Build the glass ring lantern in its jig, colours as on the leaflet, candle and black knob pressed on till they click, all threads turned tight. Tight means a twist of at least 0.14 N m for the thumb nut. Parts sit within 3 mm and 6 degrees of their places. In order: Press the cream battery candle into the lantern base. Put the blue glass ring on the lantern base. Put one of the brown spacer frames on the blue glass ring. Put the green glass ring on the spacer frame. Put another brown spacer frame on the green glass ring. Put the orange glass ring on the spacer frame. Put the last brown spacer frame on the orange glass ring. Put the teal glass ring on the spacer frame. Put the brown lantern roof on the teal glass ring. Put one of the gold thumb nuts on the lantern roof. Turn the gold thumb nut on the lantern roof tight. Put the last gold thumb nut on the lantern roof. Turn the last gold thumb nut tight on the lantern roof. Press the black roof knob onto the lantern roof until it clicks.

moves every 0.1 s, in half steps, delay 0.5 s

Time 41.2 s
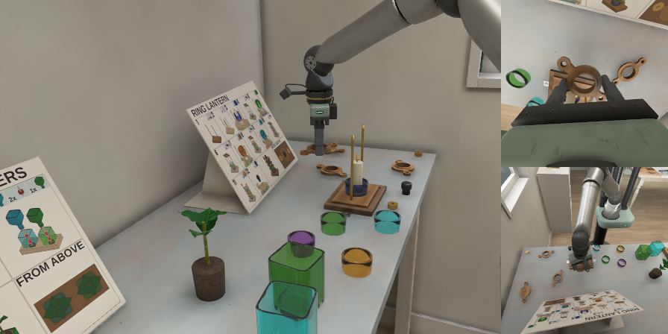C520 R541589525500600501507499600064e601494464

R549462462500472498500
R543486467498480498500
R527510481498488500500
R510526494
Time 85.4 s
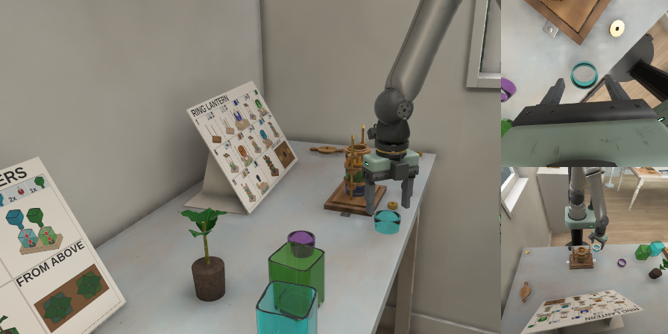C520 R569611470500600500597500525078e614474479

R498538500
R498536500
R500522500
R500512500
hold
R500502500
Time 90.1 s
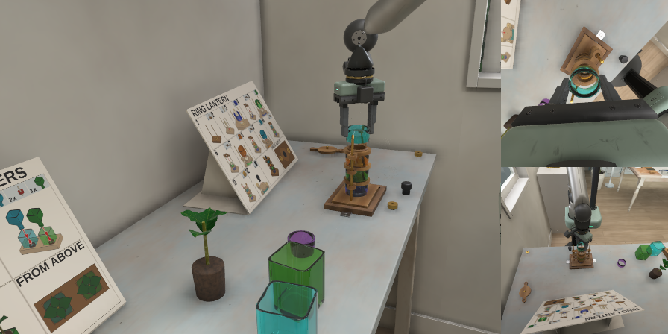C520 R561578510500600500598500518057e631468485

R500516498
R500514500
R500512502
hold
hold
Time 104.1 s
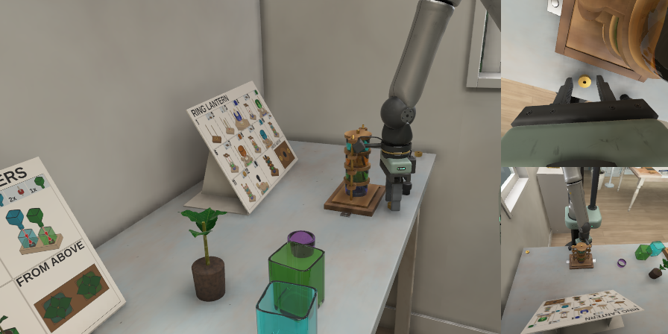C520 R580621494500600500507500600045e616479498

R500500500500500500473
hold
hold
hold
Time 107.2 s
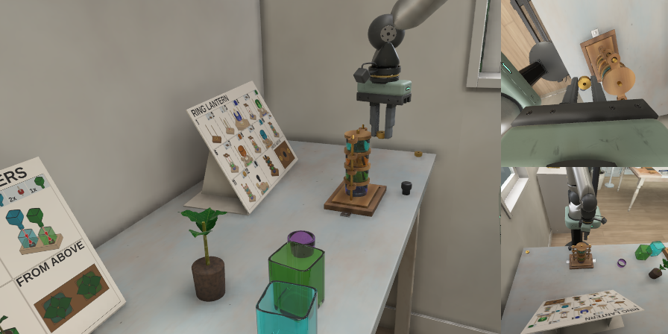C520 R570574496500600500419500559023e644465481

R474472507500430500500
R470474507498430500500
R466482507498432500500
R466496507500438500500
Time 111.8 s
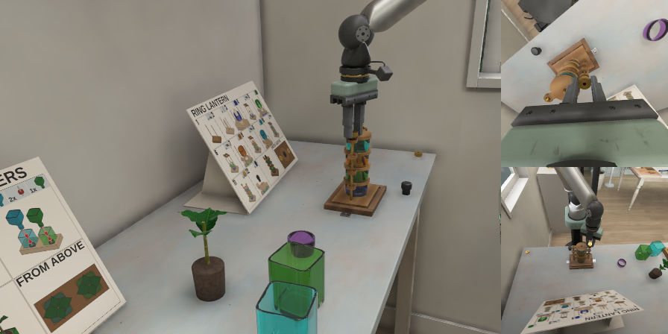C520 R556575499500600501410500456023e636474503

R502500500500606500500
R502500500500606500500
R500500500500606500500e495496484
R500500500500606500500
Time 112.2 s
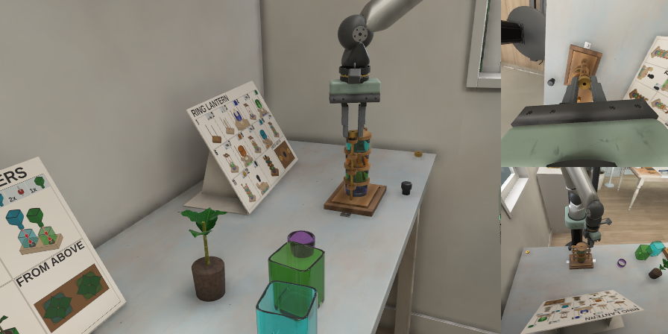C520 R555575499500600501406500534023e633471494

R500500500500604500500
R500500500500604500500
R500500498500606500500
R500500498500606500500
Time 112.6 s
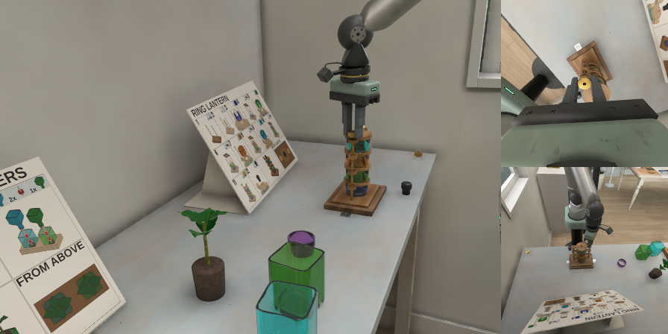C520 R556575499500600500459500591023e632469488

R500500498500606500500
R500500498500606500500
R500500498500606500500
R500500498500606500500
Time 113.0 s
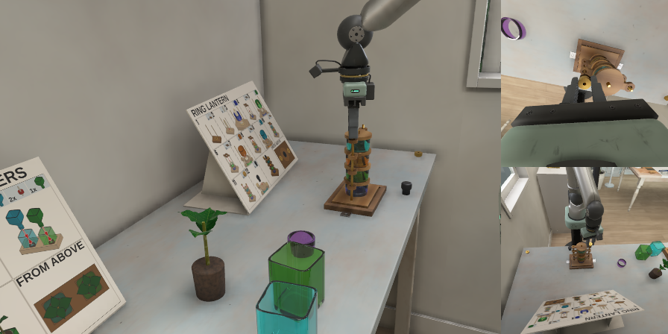C520 R556575499501600500537500593023e630469484

R500500500500604500500e500500494
R500500498500604500500
R500500500500606500500
R500500498500606500500
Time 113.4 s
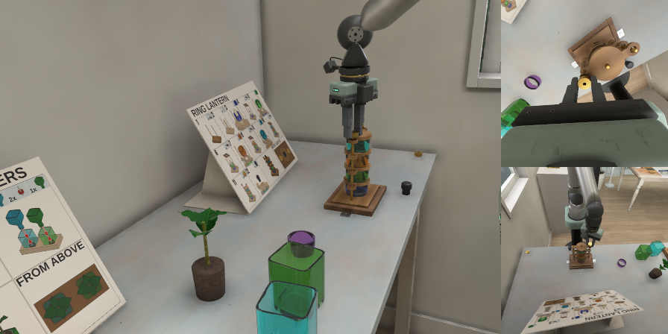C520 R556575499500600500593500537023e630468481

R498500500500606500500
R498500500500606500500
R498500500500598500500
R500500500500560502500
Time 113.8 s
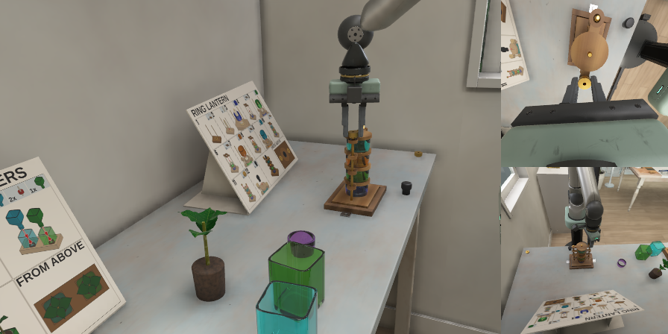C520 R556575499500600500591500459023e629468479

R500500500500522502500
hold
R498500500
R498500500500498500510
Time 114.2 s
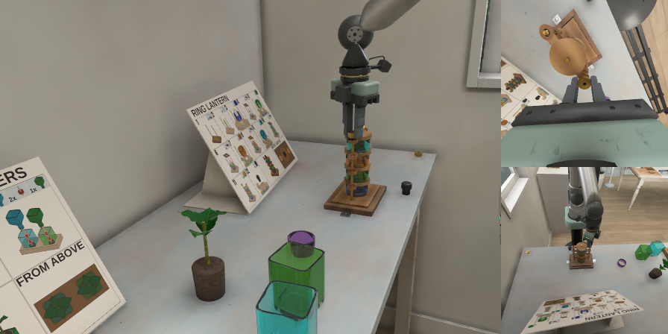C520 R556575499500600500534500406023e628468476

hold
R500500500500500500500
hold
R500500500500492500500
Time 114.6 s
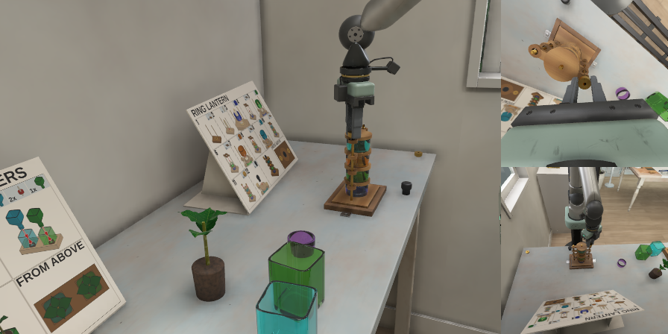C520 R556575499499600500516500401023e629468476

R500500500500456500500
R500500500500416500500
R500500500500398500500
R500500500500396500500e503500516
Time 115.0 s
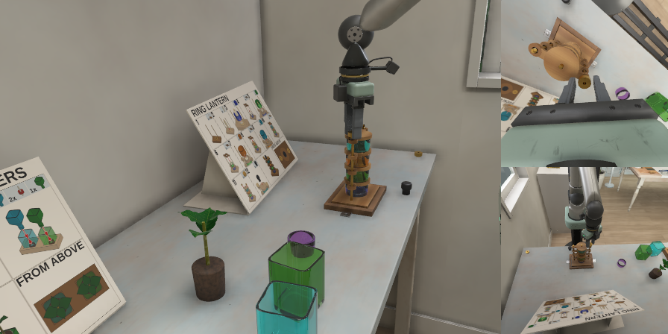C520 R556575499500600500517500401033e628468476

R500500500500394500500
R500502500500394500500
R500500498500396500500
R500500500500396500500
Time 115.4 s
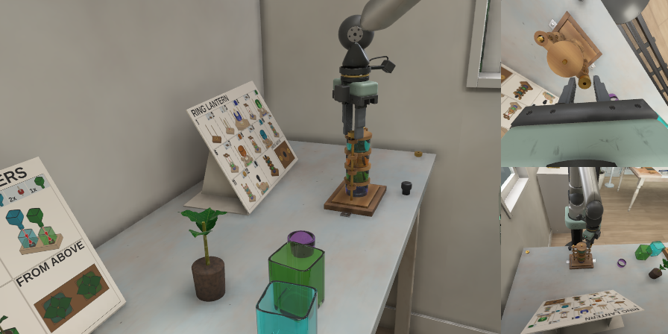C520 R556575499500600500557500418033e629468477

R500500502500394500500
R500500500500394500500
R500500500500394500500
R500500500500394500500e505504520
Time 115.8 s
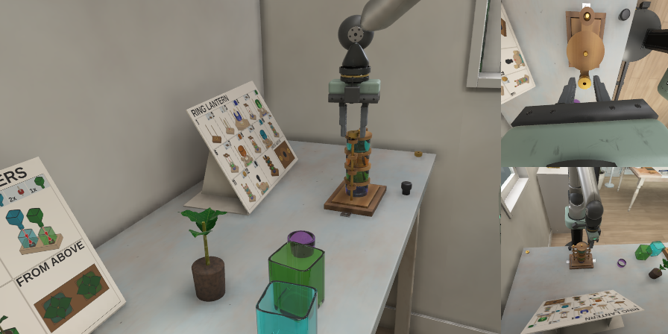C520 R556576499500600500599500483033e629468480

R500500500500396498500
R502500500500396498500
R500500500500394500500
R500500502500396500500
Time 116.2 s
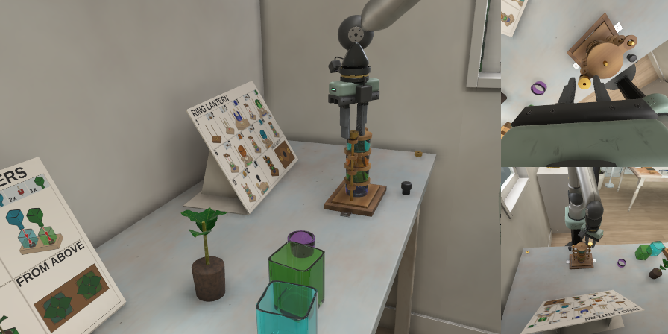C520 R556575499500600500580500559033e630468482

R500500500500396500500
R500500500500394500500e509506526
R500500500500394500500
R500500502500396500500
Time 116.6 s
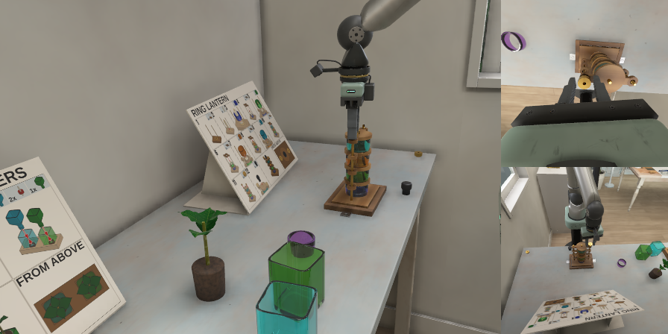C520 R556575499501600500513500599033e631469487

R500500500500396500500
R500500500500394500500
R500502500500394500500e509514540
R500502500500396500500
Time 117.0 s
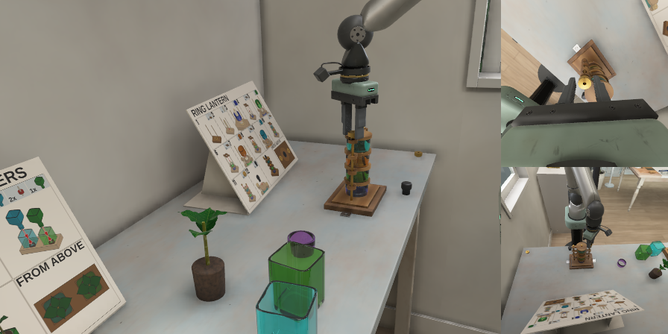C520 R556575499500600501438500578033e633470492

R500500500500396500500
R500500498500402500500
R500500500500440500500
R500500500500480500500
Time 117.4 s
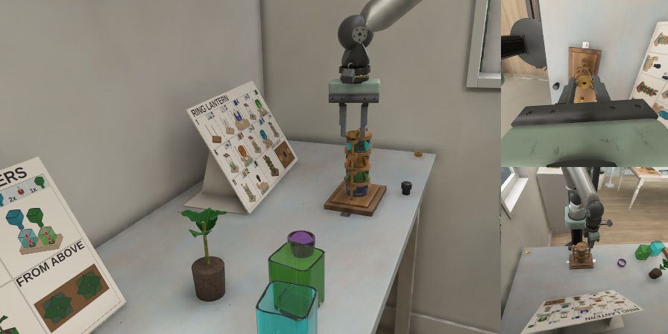C520 R556575499500600501400500510033e634472499

hold
hold
hold
hold
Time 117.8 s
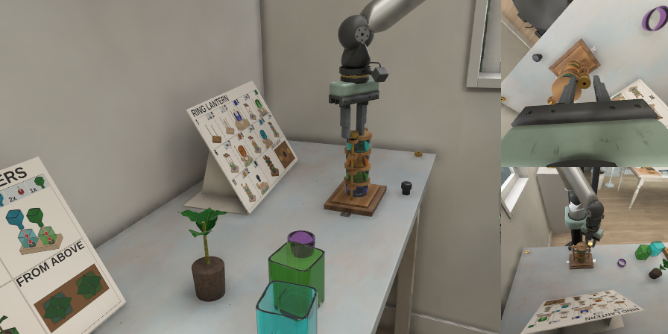C520 R556576499500600501420500440033e636476506

R500500502
hold
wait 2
R500500500500500500485
hold
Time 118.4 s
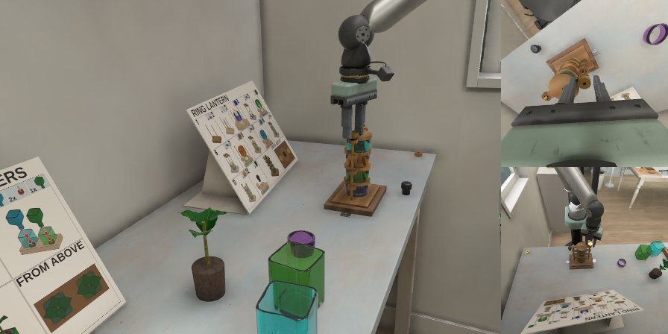C520 R556575499500600501422500438033e636476506

hold
hold
R502500500500524500493
R502500500500566500504
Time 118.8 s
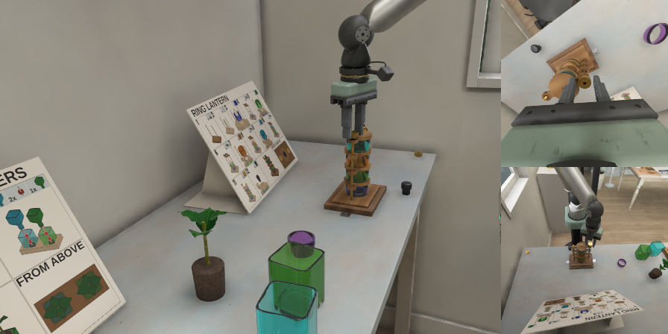C520 R556575499500600501422500438023e636476506

R500500500500594500500
R500500500500604500500
R500500500500606500500
R500500500500606500500
R500500500500604500500e493492474
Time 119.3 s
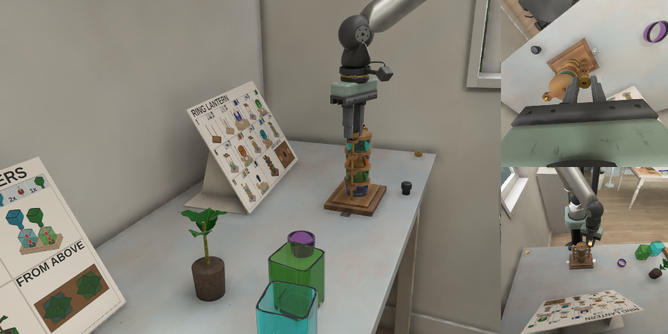C520 R556575499500600501414500450023e636474503

R500500500500604500500
R500500500500606500500
R498500500500606500500
R498500500500606500500
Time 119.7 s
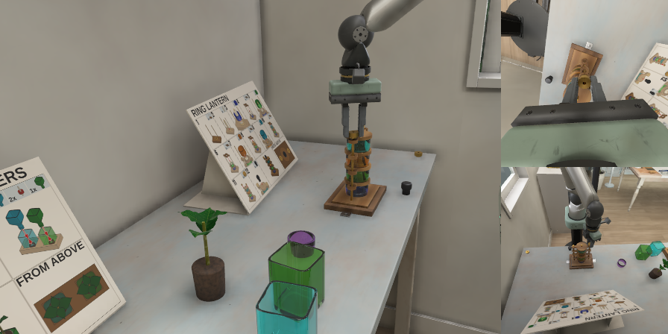C520 R556576499500600501403500526023e633471494

R498500500500604500500
R500500500500604500500
R500500502500606500500
R500500502502606500500
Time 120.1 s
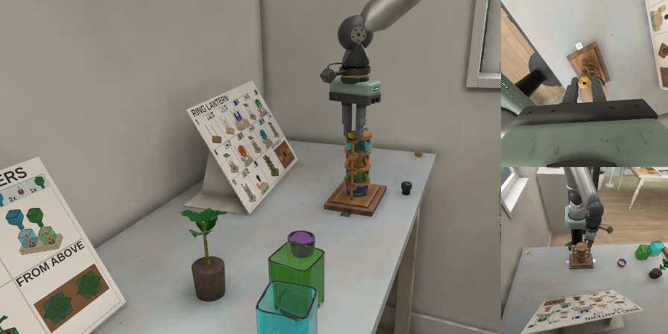C520 R556576499501600500451500587023e632469489

R500500502502606500500e498498490
R502500500500604500500
R502500500500604500500
R502502500500606500500
